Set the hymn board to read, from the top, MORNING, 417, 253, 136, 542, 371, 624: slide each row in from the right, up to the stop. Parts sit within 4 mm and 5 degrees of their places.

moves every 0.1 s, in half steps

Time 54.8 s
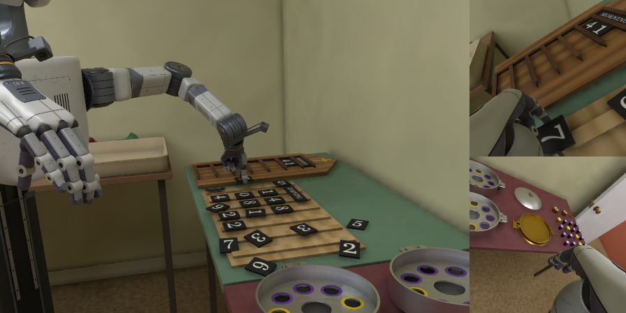C515 R442542386500600500590500457096t515488623i521606624m504606625r487607622l472604602e353540378 L503609609516599502520499402026t515483624i516426625m506456569r490460561l479460555e448529636

L592478570m500500497r500500497l500500498
L603492579m500500497r500499497l500500498
L608498582501502498500
L610500584m500499498l500499499
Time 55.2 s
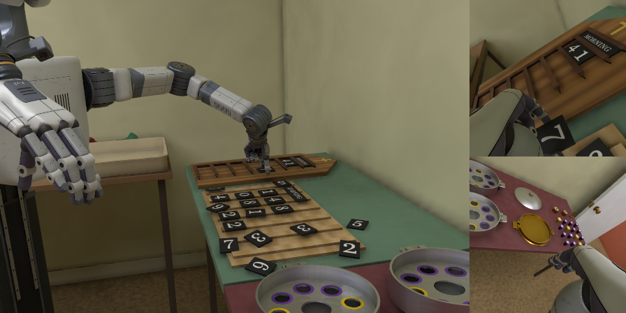C515 R442542386500600500590500457096t515488623i521606624m504606625r487607622l472604602e353540378 L523607625516599502520499402026t515483624i516426625m506456566r490459559l479460553e451528634

L610500584e554498461
L609502581m500499498r500499499l500499499e561498449
L605506577e563506440
L585518564502500497500e558520439
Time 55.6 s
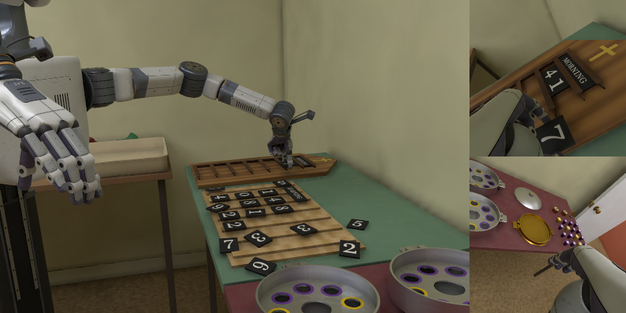C515 R442542386500600500590500457096t515488623i521606624m504606625r487607622l472604602e353540378 L544608641516599502519499402027t515483624i516426625m506455564r490458558l478459552e462529625

L564530548e553528440
L539536528
L519534512
L505522504
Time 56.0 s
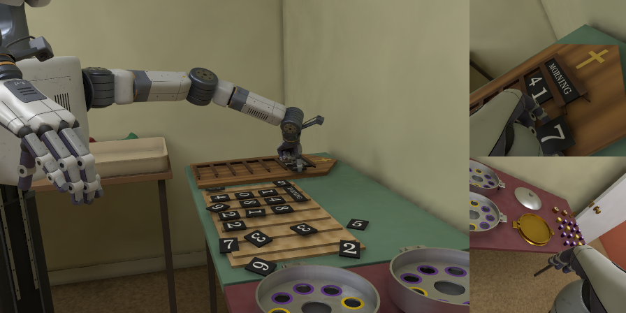C515 R442542386500600500590500457096t515488623i521606624m504606625r487607622l472604602e353540378 L551614646517599503519499402027t515483624i516426625m506455564r490458558l478459552e470534615

L500510500
L500502500
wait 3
L500502500
Lt501496500i500504500
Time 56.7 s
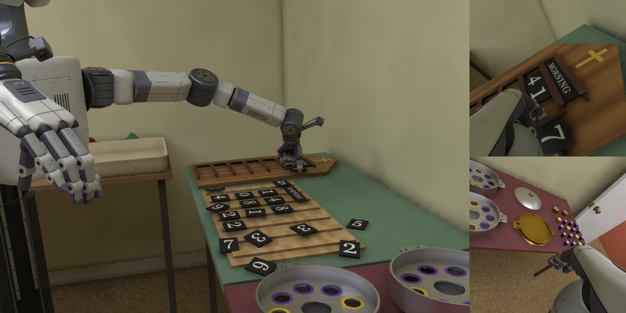C515 R442542386500600500590500457096t515488623i521606624m504606625r487607622l472604602e353540378 L551615646517598503519500402027t515483624i516426625m506455564r490458558l478459552e471535614

L500500503t500499500i500500501
L500500503500498500500t500502500i500498500
L501500506t500504500i500495500
L497498513506500502500t500507500i500492499m500501503r500500502l500500502
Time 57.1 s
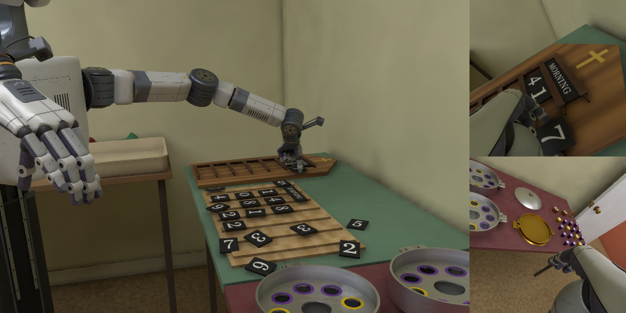C515 R442542386500600500590500457096t515488623i521606624m504606625r487607622l472604602e353540378 L551615646517598503520500402030t515485624i515424626m506455564r490458558l478459552e471535614

L495494526518502504500i500491499m500501505r500502503
L491492544522502504500t500502500i500495500m500501507r500501506l501502505
L489494563518502504500i500499500m500500506
L486498570509500502500m500500505r500500504l500501504
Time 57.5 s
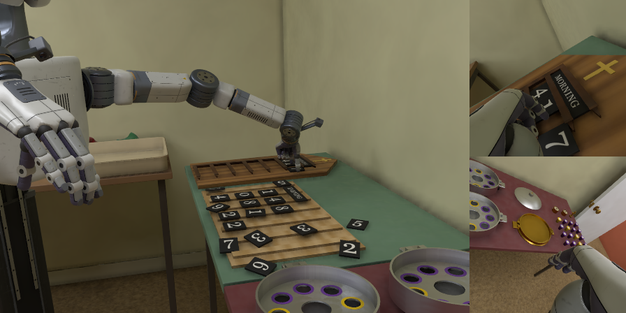C515 R442542386500600500590500457096t515488623i521606624m504606625r487607622l472604602e353540378 L549613655515598514519512402038t515490624i515416625m506456571r490460563l479461557e471536614

L486500563504500501500i500501500l500500502
L492500542r500500502l500500502
hold
L499500504
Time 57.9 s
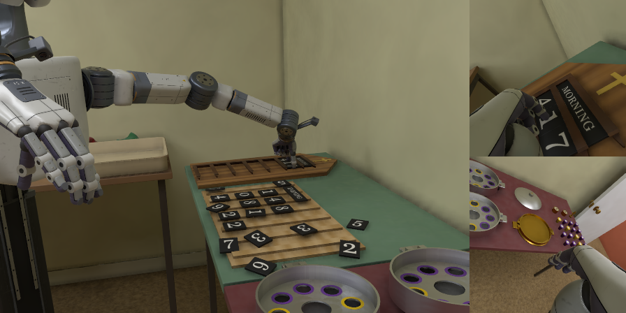C515 R442542386500600500590500457096t515488623i521606624m504606625r487607622l472604602e353540378 L547613664514598516519513403038t515490624i515417625m506456574r490460566l479461559e470538615

hold
Lt500499500
L501498498
L501488488500502500500
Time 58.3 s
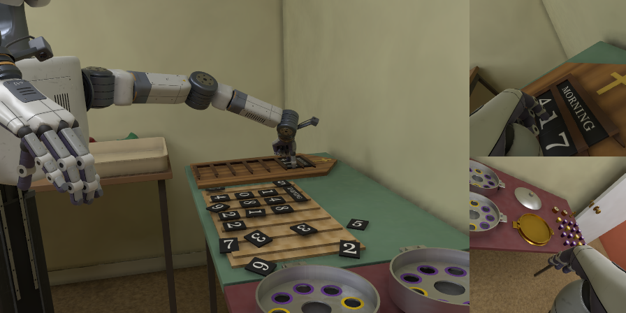C515 R442542386500600500590500457096t515488623i521606624m504606625r487607622l472604602e353540378 L547613664514598516519513403038t515490624i515417625m506456574r490460566l479461559e470537615

L505476471500506500500t500498500
L507470439498516503500t500499500
L509472408496526505500e483458525
L510480383495536506500t500501500e483464522
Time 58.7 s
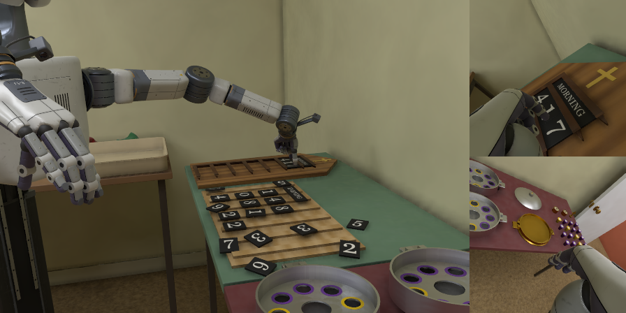C515 R442542386500600500590500457096t515488623i521606624m504606625r487607622l472604602e353540378 L549608653514598514509512401037t515489624i515417625m506456574r490460566l479461560e467531619

L510492373494542508500
L511498366495546509500
L513500367495546509500
L513500363497548510500
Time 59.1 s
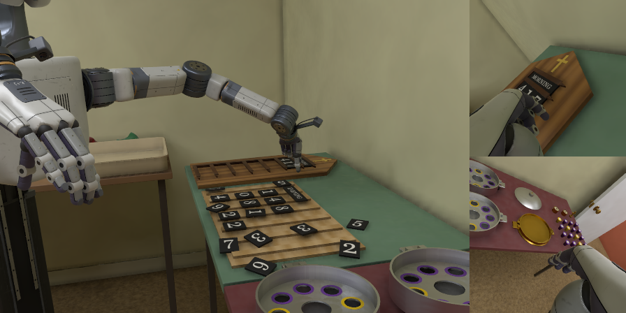C515 R442542386500600500590500457096t515488623i521606624m504606625r487607622l472604602e354540378 L551607627512599507478509403038t515489624i515417625m506456574r490460566l479461560e466528621

L511500366497546510500e522490479
L512500365497546510500e523488470
L512500365497546510500e526492467
L514500366499546512500e529496459
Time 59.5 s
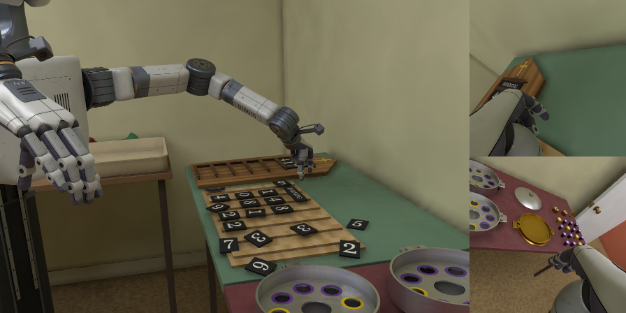C515 R442542386500600500590500457096t515488623i521606624m504606625r487607622l472604602e353540378 L553607600506600502449505414038t515489624i515417625m506456574r490460566l479461560e470527615

L512502365500548510500e533496452
L513500363503546510500e535496446
L511500363503546510500e534496440
L511500363503546510500e535500436
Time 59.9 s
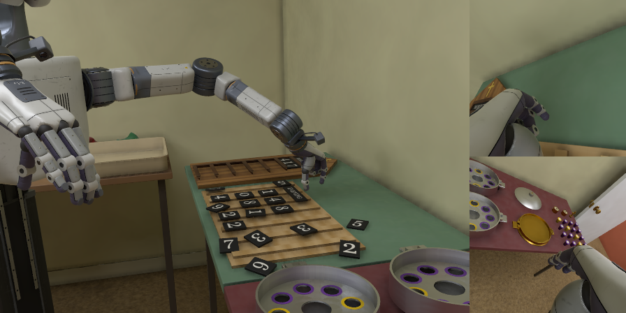C515 R442542386500600500590500457096t515488623i521606624m504606625r487607622l472604602e353540378 L555607573500600503424502435038t515489624i515417625m506456574r490460566l479461560e477526605

L512500365503546510500e532498431
L512500362503546510500e533502422
L513500363504546508500e530500417
L512500362507546508500
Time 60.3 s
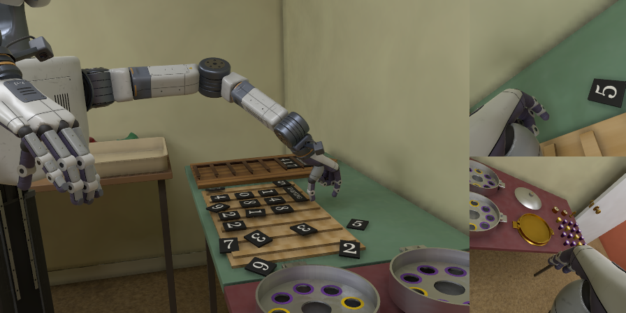C515 R442542386500600500590500457096t515488623i521606624m504606625r487607622l472604602e354540378 L557607546495600506407497462038t515489624i515417625m506456574r490460566l479461560e484526590

L511500363507546508500
L509500365507546508500
L509500365506546505500
L511500363508546503500e507516391
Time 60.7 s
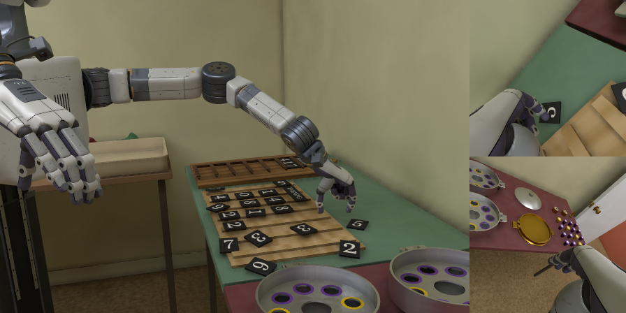C515 R442542386500600500590500457096t515488623i521606624m504606625r487607622l472604602e353540378 L559607519493599514400493493038t515489624i515417625m506456574r490460566l479461560e487529571

L509504369508544503500e501516386
L509514382508540503500e490528393
L505526402506534502500e486542405
L504530440504522501500e485538435
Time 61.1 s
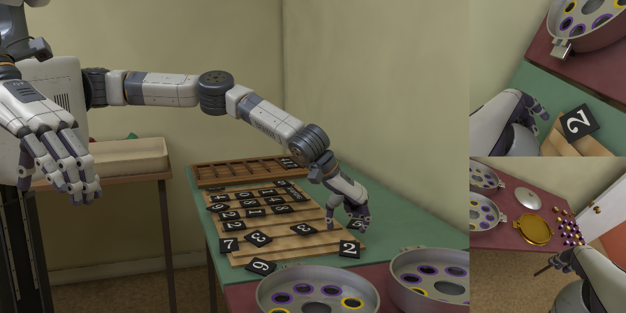C515 R442542386500600500590500457096t515488623i521606624m504606625r487607622l472604602e354540378 L561610496494598521403490520038t515489624i515417625m506456574r490460566l479461560e486534549

L503528470e489526456
L503518492
L501508498
L500502500500502500500
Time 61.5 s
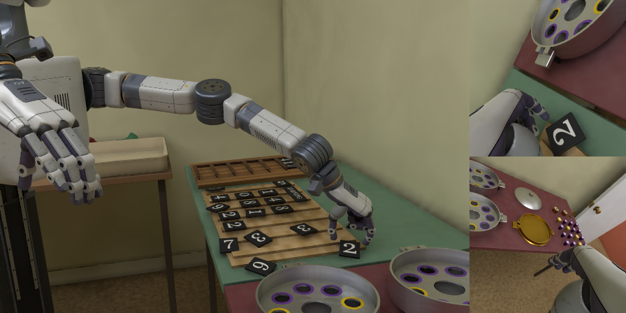C515 R442542386500600500590500457096t515488623i521606624m504606625r487607622l472604602e353540378 L561613492495598522404490524038t515489624i515417625m506456574r490460566l479461560e484538543

hold
L502500501500500500500
hold
L500508503
L500524500501500498500
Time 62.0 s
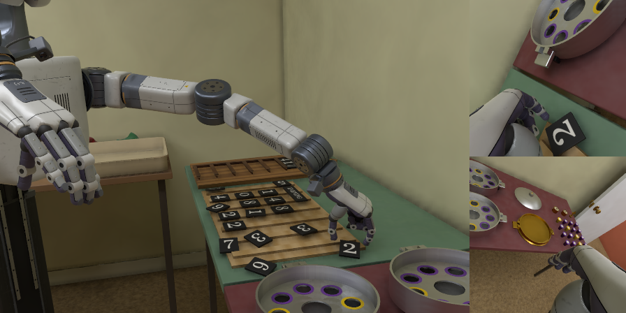C515 R442542386500600500590500457096t515488623i521606624m504606625r487607622l472604602e353540378 L561614492495598522404490525038t515489624i515417625m506456574r490460566l479461560e484538544

L500530500
L501520498501500498500
hold
hold
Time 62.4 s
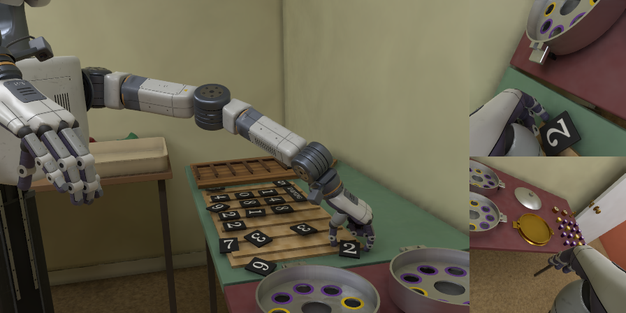C515 R442542386500600500590500457096t515488623i521606624m504606625r487607622l472604602e353540378 L562618492496597522404491525038t515490624i515417625m506456574r490460566l479461560e483541542

Lt500499500
Lt500495500i500505500
hold
Li500505500
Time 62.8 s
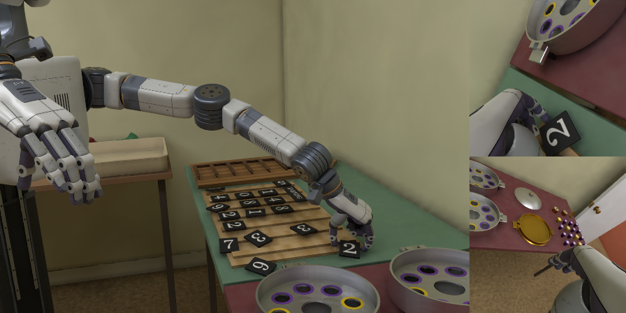C515 R442542386500600500590500457096t515488623i521606624m504606625r487607622l472604602e353540378 L561618492496597522404491525033t514487624i515421625m506456574r490460566l479461560e483541542

Lt501496500i500505500
Lt501496500i500505500
Li500505500
Lt501495500i500505500
Lt501500500i500501500
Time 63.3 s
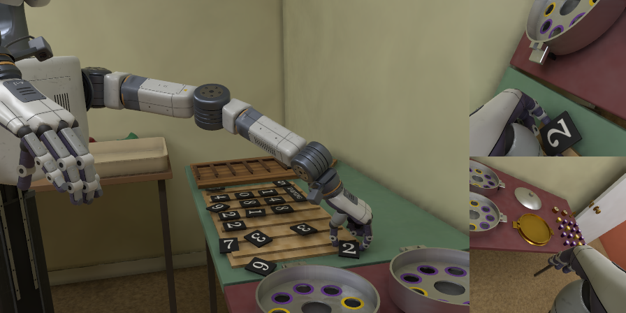C515 R442542386500600500590500457096t515488623i521606624m504606625r487607622l472604602e353540378 L561618492496597522404490525029t515486625i515427626m506456574r490460566l479461560e483541542

Lt501495499i500504499r500500499l500500499
Lt501492499i501507498m500500497r500500497l500500497
Ll501500497
Lt500491499i500506499m500500497r500500497
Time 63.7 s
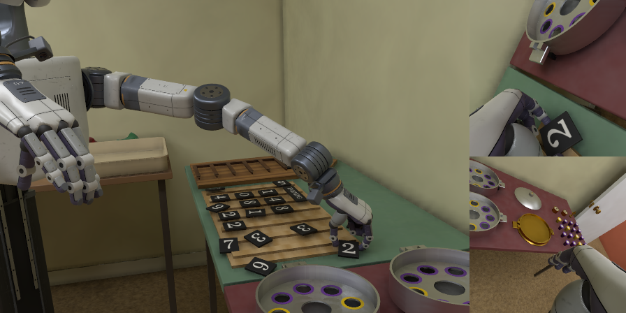C515 R442542386500600500590500457096t515488623i521606624m504606625r487607622l472604602e353540378 L561618492496597522404490525028t515485624i516428625m506456571r490460563l479461557e483541542

Lm500500497r500500497l501499498
Lm500500497l500500498
L500500500i501507499m500500497r500500497l500500498
L499486502m500500497l500500498
L495470506500502500500
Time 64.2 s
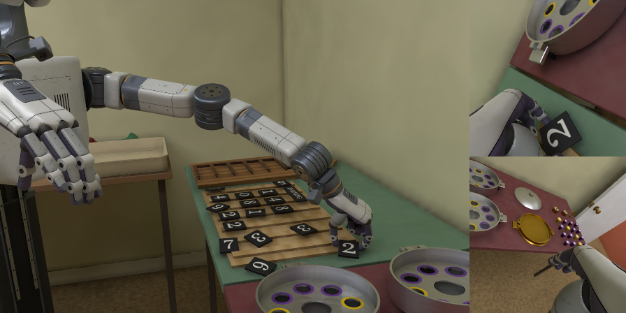C515 R442542386500600500590500457096t515488623i521606624m504606625r487607622l472604602e353540378 L561617492496597523404490525027t514484624i515427625m506456567r491460560l479460554e484540542

L480454520498508499500t501493500m500499497r499499498l500499499
L462448536494514498500
Re500502500 L438458556490522500500e518438636
L423476569489528501500e504448651
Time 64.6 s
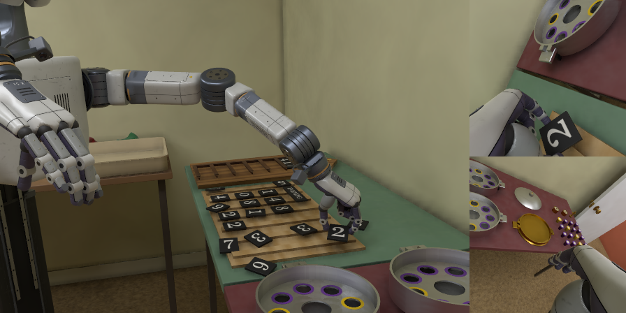C515 R442542386500600500590500457096t515488623i521606624m504606625r487607622l472604602e353540378 L555608498499598520406493533028t515484624i515427625m506455564r490459558l478460553e487530561

L409490581488532503500t501492499r500498499l500499499e488466658
L399498586486534502500e472482661
L394500590485536503500e458486657
L392500593485538503500
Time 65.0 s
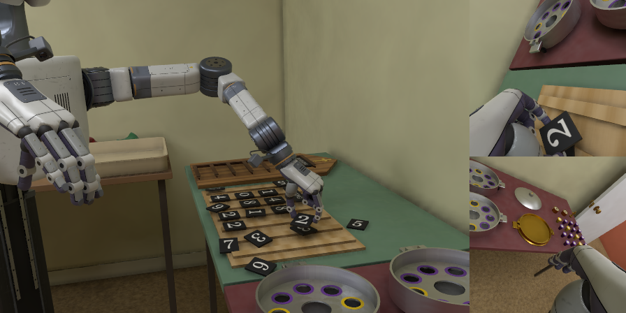C515 R442542386500600500590500457096t515488623i521606624m504606625r487607622l472604602e353540378 L536607514502599511416496554028t515484624i515427625m506455564r490457557l478459552e483525592

L401504587485538506500
L409512581488534506500
L428524563491526505500
L450538544493518505500
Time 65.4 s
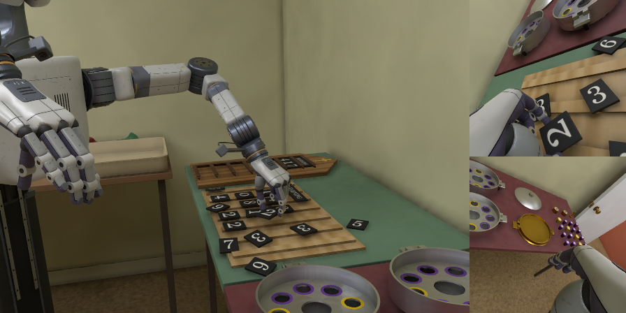C515 R442542386500600500590500457096t515488623i521606624m504606625r487607622l472604602e354540378 L518609529501600502430500572028t515484624i515427625m506455564r490457557l478459552e471526615

L473542525495512503500
L489536511
L495524503
hold
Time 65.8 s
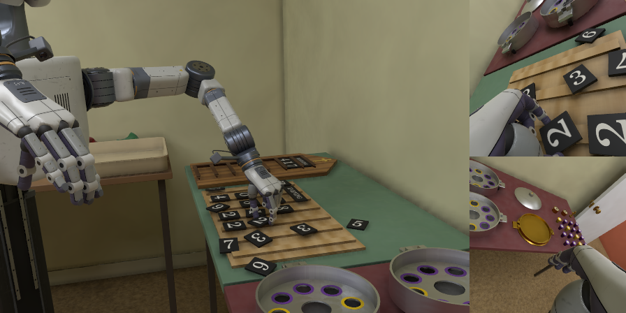C515 R442542386500600500590500457096t515488623i521606624m504606625r487607622l472604602e354540378 L514616532500600500434500575028t515484624i515427625m506455564r490457557l478459552e469529618

L500502500
hold
hold
Lt500495499i500505499
Lt500498500i500502500
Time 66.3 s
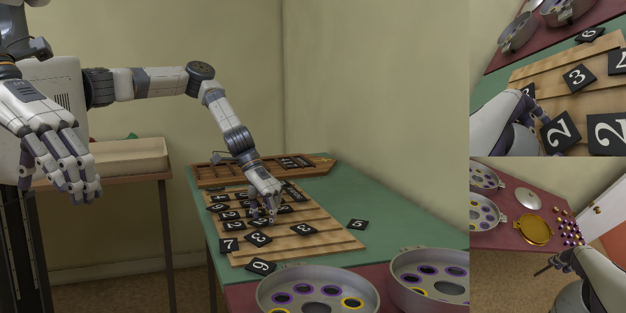C515 R442542386500600500590500457096t515488623i521606624m504606625r487607622l472604602e354540378 L514616532500600500434500575028t515484624i515427625m506455564r490457557l478459552e469529618

L500502500t500501500i500499500
Lt500503500i500497500
Lt500505500i500495500
Lt500507500i500490500m500501504r500500503l500501502
